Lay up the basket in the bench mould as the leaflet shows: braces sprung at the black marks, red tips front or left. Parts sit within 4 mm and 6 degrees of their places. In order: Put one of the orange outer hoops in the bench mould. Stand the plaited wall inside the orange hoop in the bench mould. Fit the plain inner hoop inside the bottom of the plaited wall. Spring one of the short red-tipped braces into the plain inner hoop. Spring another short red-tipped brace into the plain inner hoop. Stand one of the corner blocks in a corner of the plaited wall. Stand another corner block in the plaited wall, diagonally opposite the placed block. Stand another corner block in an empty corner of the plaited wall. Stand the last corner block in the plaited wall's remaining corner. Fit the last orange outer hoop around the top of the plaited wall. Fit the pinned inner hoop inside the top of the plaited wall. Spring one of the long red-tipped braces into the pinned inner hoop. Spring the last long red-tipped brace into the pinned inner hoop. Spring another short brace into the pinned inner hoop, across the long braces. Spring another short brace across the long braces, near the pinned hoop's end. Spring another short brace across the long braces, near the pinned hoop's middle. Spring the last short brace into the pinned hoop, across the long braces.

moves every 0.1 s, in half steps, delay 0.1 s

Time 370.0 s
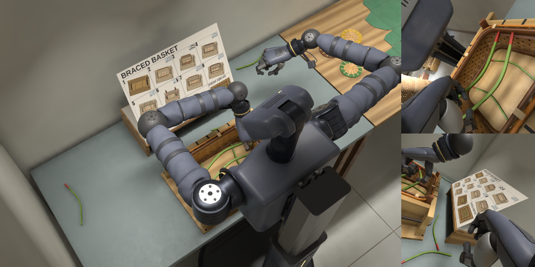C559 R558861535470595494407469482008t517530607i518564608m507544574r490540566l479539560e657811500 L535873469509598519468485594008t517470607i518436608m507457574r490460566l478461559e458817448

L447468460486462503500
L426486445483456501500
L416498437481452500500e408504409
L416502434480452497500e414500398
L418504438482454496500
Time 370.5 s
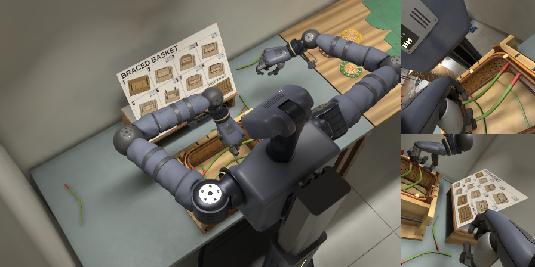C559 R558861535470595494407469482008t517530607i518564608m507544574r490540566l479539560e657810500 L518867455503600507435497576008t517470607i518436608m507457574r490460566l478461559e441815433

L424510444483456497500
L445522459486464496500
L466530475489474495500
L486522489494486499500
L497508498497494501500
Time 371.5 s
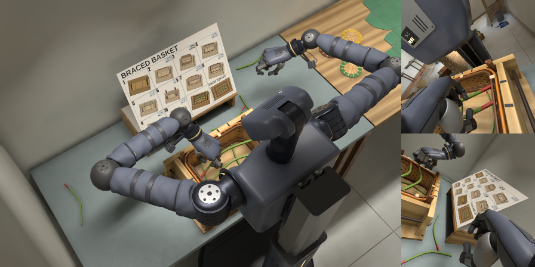C559 R558861535470595494407469482008t517530607i518564608m507544574r490540566l479539560e658811500 L504873443507600496413508549008t517470607i518436608m507457574r490460566l478461559e426819406

L502540501e506514506
L500536500e503514502
L500528500
L500518500
L500508500
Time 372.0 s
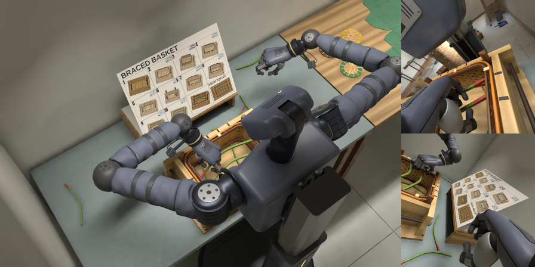C559 R558861535470595494407469482008t517530607i518564608m507544574r490540566l479539560e657811500 L504883444507600495414509550008t517470607i518436608m507457574r490460566l478461559e427823407

hold
hold
Lt500498500i500502500
Lt500495500i500505500
hold
Li500505500
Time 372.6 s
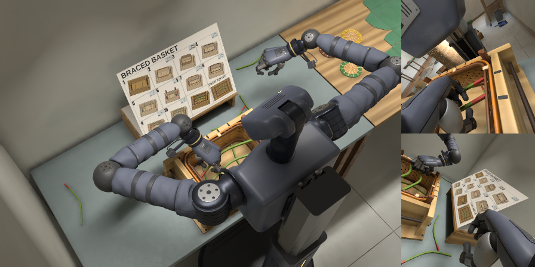C559 R558861535470595494407469482008t517530607i518564608m507544574r490540566l479539560e657811500 L504883444507600495414509550005t517468607i518438608m507457574r490460566l478461559e427824407

Li500505500
Lt500501500i500505500
Lt501504499i501505499
Lt500501499i500501499
Lt501492496i502507496m500500499r500500499l501500499
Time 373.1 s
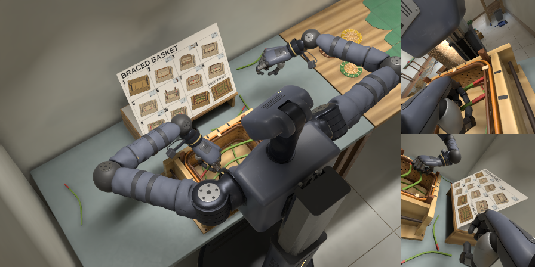C559 R558861535470595494407469482008t517530607i518564608m507544574r490540566l479539560e657811500 L504883444507600495414509550000t517466607i519445608m507457574r490460566l478461559e427824407

Lt502484492i503512491m500500497r500500497l501500497
Lt502482490i503515489
Lm500500497r500500497
Lt503482490i504516489m500500497r500500497l501500498
L499500502500502500500m500500497l501499498
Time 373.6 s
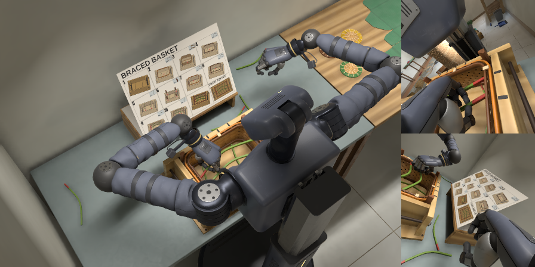C559 R558861535470595494407469482008t517530607i518564608m507544574r490540566l479539560e657811500 L504883444507600495414509550000t517464606i519446607m507456570r490460562l479461556e427824407

L497500505500504500500m500500497r500500497l500500498
L496500507500504500500i504517488m500500497l500500498
L496500507500504500500m500500497r500499497l500500498
L495500509500504500500
L493502507500504500500m500500497r500499498l500499498
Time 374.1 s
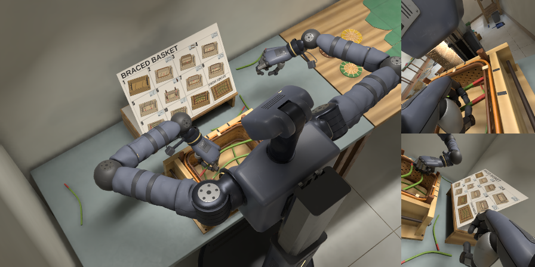C559 R558861535470595494407469482008t517530607i518564608m507544574r490540566l479539560e657811500 L503883445507600495416509553000t517464606i519446608m507456566r490459558l479460553e427824408

hold
L496502502500502500500
L497500501m500499499r500499499l500499499
hold
hold
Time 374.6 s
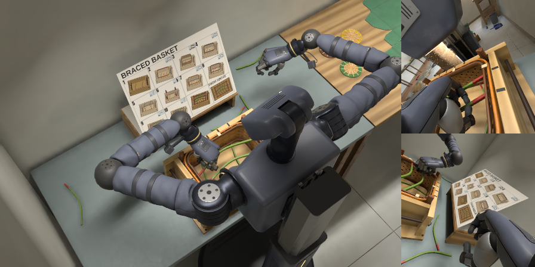C559 R558861535470595494407469482008t517530607i518564608m507544574r490540566l479539560e657811500 L502883445507600495417509554000t517464606i519446608m507456563r490458557l478459551e428824409

L498502503r499499499
L497502505500502500500
L497500505500504500500
hold
L498502499500498500500
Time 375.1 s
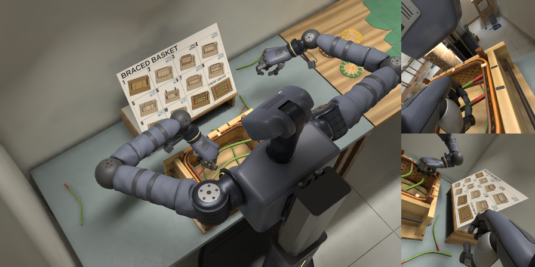C559 R558861535470595494407469482008t517530607i518564608m507544574r490540566l479539560e657811500 L502883446507600495418509556000t517464606i519446608m507455562r490457556l478458551e428824409

L500502496500496500500
L501500494
hold
hold
hold
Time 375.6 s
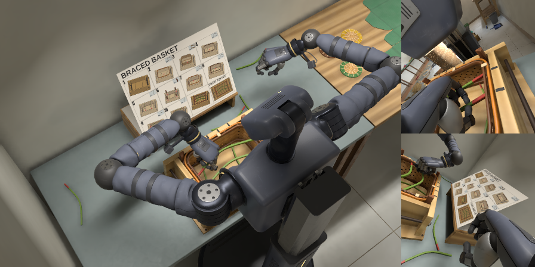C559 R558861535470595494407469482008t517530607i518564608m507544574r490540566l479539560e657811500 L502883446507600495417509554000t517464606i519446608m507455562r490457556l478458551e428824409

hold
hold
L501502498
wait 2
R498490518499516497500 Lt502484491i503515489
R498486538500532493500 Lt501493496i502507495
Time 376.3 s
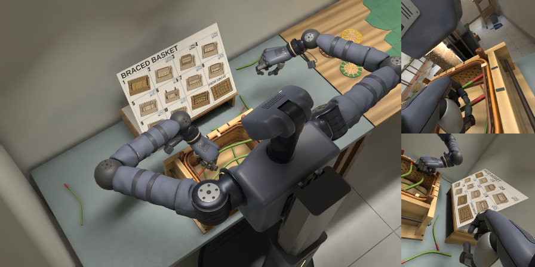C559 R558861535470595494406469483008t517530607i518564608m507544574r490540566l479539560e657811500 L502883445507600495417509554000t517464606i519446608m507455562r490457556l478458551e428824408

R497504559502542489500 Lt500501500i499500500
R495530574500548488500 Lt499502500i499498500
R493544585499550490500 Lt500504500i499497500
R493548587499552490500 Lt500504501i499496500
R494550586497552489500e469536528 Lt500506502i499492500m500501504r500502502l500501501
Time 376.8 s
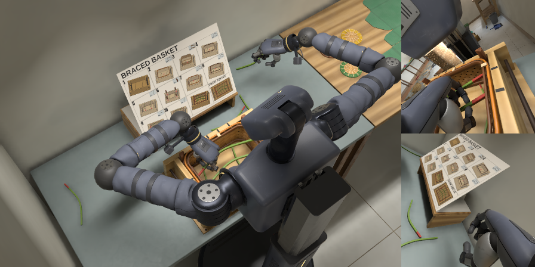C559 R557867554479598504405478522008t517530607i518564608m507544574r490540566l479539560e655815502 L502883445507600495417509554002t517467606i519444608m507455562r490457556l478458551e428824408

R496550584496552488500 L500496500t500502500m500501506r500502506l501502505
R493550585496552488500 L500484500t500500499m500500507r500500505l500501504
R491554584495552490500 L500468500t500498499m500500506r500500504l500501503
R488556582495552490500 L500452500m499500506l500500502
R482558576495552490500 L499440497500498500500r500500502e491466492
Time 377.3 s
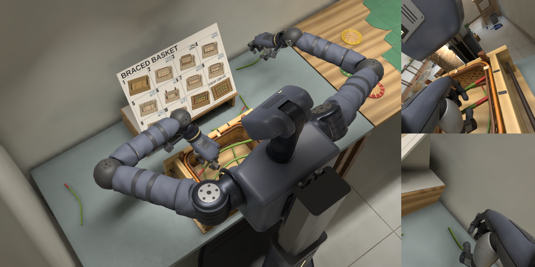C559 R555880576491599506425490565008t517530607i518564608m507544574r490540566l479539560e644826511 L502879445507600495417509554008t517470607i518437608m507456571r490459561l478460555e427822408

R467558555494552491500 L491440488498484499500r500500502l501500502e485464470
R452556529493550493500 L481446477498470496500m500500501r500500502e478472437
R446542500494542494500 L463466454497458493500r500500502l501500502e469484385
R453524481496532495500 L442486438496452491500r500500502e475494346
R473508483498518496500 L422498448498448492500e490494337
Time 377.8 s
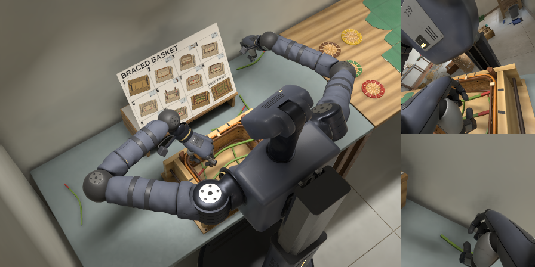C559 R545894585499600500458499591008t517530607i518564608m507544574r490540566l479539560e624839518 L497866439511599496406512532008t517469607i518436608m506457574r490459564l479460558e423815394

R491502492 L411500469498448492500r500501501l500500501
L406504492499450490500
L403506509501450491500l500501501
L404512519500450493500
L407518525500450493500
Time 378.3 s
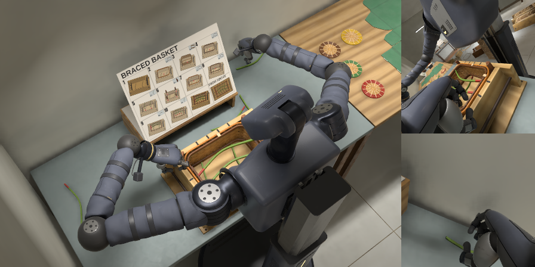C559 R543894583500600500463500593008t517530607i518564608m507544574r490540566l479539560e621841518 L472866434521598503403521486007t517469607i518436608m506457574r490460566l478461560e424814358

L412524533502450492500
L415526539504448493500
L418528542504450493500
L424528540505452496500
L436526531505460496500
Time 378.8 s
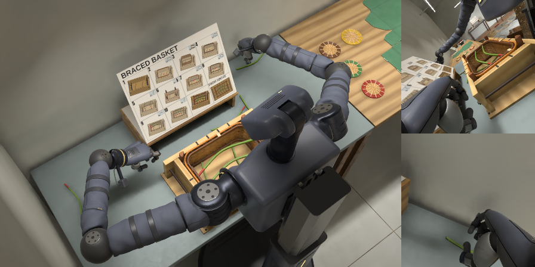C559 R543894583500600500463500593008t517530607i518564608m507544574r490540566l479539560e621841518 L449873444523596516422528444007t517469607i518436608m506457574r490460566l478461560e427815350

L452518525504470498500
L474510515503482499500
hold
hold
hold
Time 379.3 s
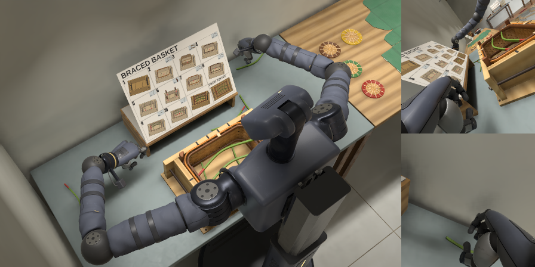C559 R543894583500600500462500593008t517530607i518564608m507544574r490540566l479539560e621841518 L441877448522595522434531431007t517469607i518436608m506457574r490460566l478461560e427816350

hold
hold
hold
L502498501
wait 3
R499528502
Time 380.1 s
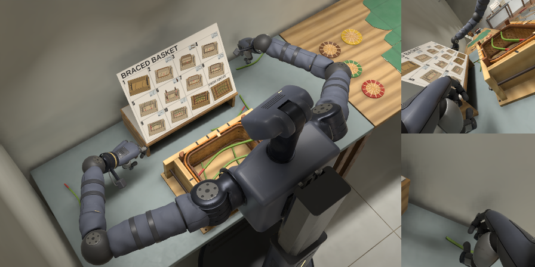C559 R543894583500600500462500593008t517530607i518564608m507544574r490540566l479539560e621841518 L441876448521595522434531431007t517469607i518436608m506457574r490460566l478461560e427816349

R497556505
R498568503
R499566502
R502554501
R500540500
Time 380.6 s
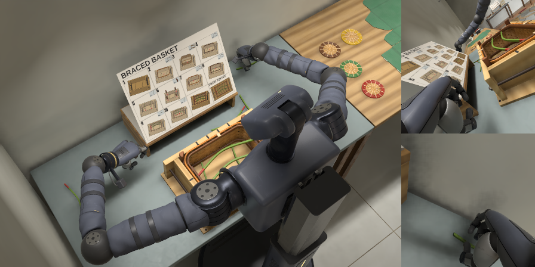C559 R542909584500600499462501593008t517530607i518564608m507544574r490540566l479539560e618846517 L441876449521595522434531431007t517469607i518436608m506457574r490460566l478461560e427816350

R500518500
hold
R500500500
hold
Rt500504500i500496500
Rt500505500i500495500
Ri500495500
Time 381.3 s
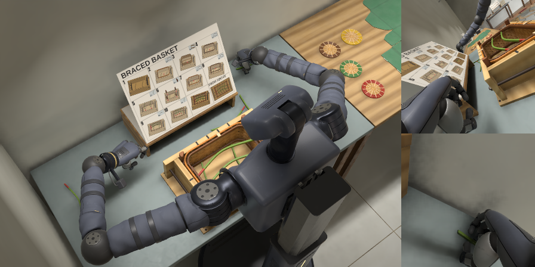C559 R542913584500600500462500593007t517531607i518563608m507544574r490540566l479539560e616848516 L441876448521595522434531431007t517469607i518436608m506457574r490460566l478461560e427816350

Ri501495500
Ri501495500
Rt501501500i501495500
Rt500502500i500495500
Rt500503499i500496499
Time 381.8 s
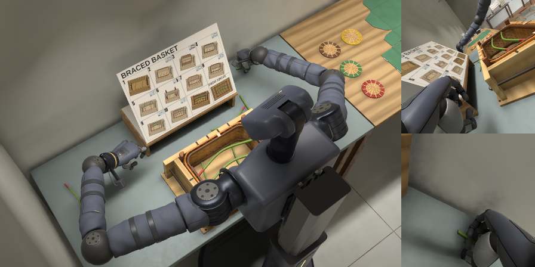C559 R542913584500600500462500593000t517536607i519555608m507544574r490540566l479539560e616848516 L441876448521595522434531431007t517469607i518436608m506457574r490460566l478461560e427816350

Rt500502498i500497498
Rt502509494i502491494m500500498r500500498l500500498
Rt502515490i503486490m500500497r500500497
Rt503517490i504484489m500500497l501500497
Rt502518489i503483489m500500497r500500497
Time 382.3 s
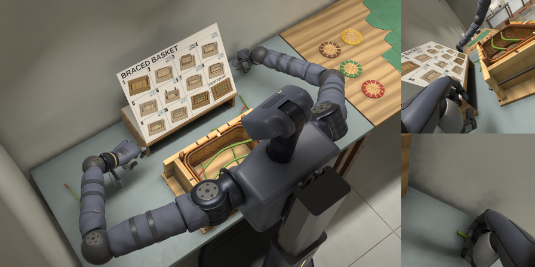C559 R542913584500600500462500593000t518537606i519553607m507544572r490540564l478539558e616848516 L441876448521595522434531431007t517469607i518436608m506457574r490460566l478461560e427816350

R500492500m500500497r500500497l501501497
R500482500m500500497r500500497
R500470500i503484488m500500497r500500497l500500498
R500462500m500500497r500500497l500500498
R502458501
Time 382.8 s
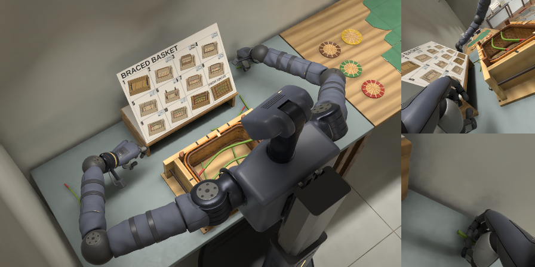C559 R542909584500600500462500593000t518538606i520552608m507544567r491540560l479540555e617847517 L441876449521595522434531431007t517469607i518436608m506457574r490460566l478461560e427816350

R500462500m500500497r500501498l500501498
R500478500
hold
Rm500501499r499501499l500501499
hold
hold
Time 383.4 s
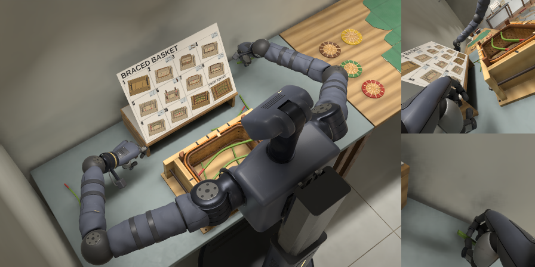C559 R542902584500600500463500593000t517538606i519552608m507545563r490541557l478542552e619844517 L441876449521595522434531431007t517469607i518436608m506457574r490460566l478461560e427816350

Rr500502499
Rl501498502
hold
Rl501498502
Rl502498502
hold
Rl501499501
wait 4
R500496500 L500496500e498490503
R500488500e502484501 L500488500e498482503
R500476500e502472501 L500478500e499476502
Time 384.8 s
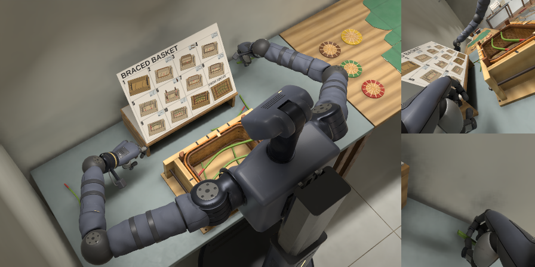C559 R542902584500600500462500593000t517538606i519552608m507545563r490543556l480538554e619844517 L441876448521595522434531431007t517469607i518436608m506457574r490460566l478461560e427815350

R500466500e502464501 L500468500e499466502
R501456498e502460501 L500456500e500460500
R500450500e503456499 L500448500e501458498
R500448500e502454501 L501448498e501456498
R500456500e500458500 L501458498e500458500
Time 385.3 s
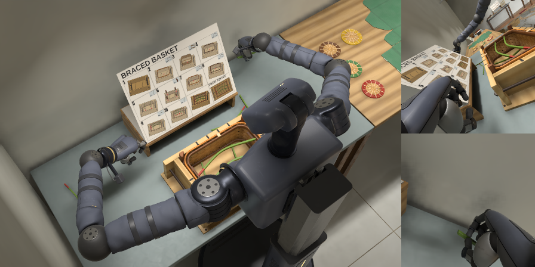C559 R542892584500600500463500593000t517538606i519552608m507545563r490543556l480538554e619834518 L441866449521595522434531431007t517469607i518436608m506457574r490460566l478461560e427806350

R501462498e501460498 L500462500e500460500
R498460499e500458500 L500460500e499458502
R500458500e500458500 L500456500e500458500
R500456500e500458500 L500456500e500458500
R501460498e500460500 L501460498e499460502
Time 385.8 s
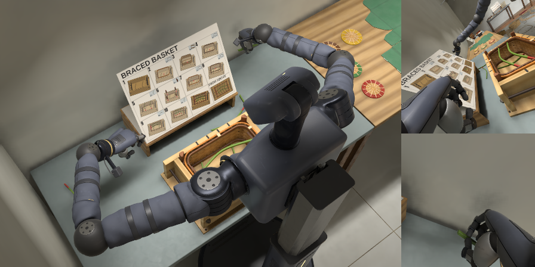C559 R542880584500600500462500593000t517538606i519552608m507545563r490543556l480538554e619823518 L441854449521595522434531431007t517469607i518436608m506457574r490460566l478461560e427795349

R500460500e500460500 L500460500e500460500
R500460500e500460500 L500460500e500460500
R500460500e500460500 L500460500e500460500
R500462500e500462500 L500462500e499462502
R500464500e500462500 L500464500e499464502
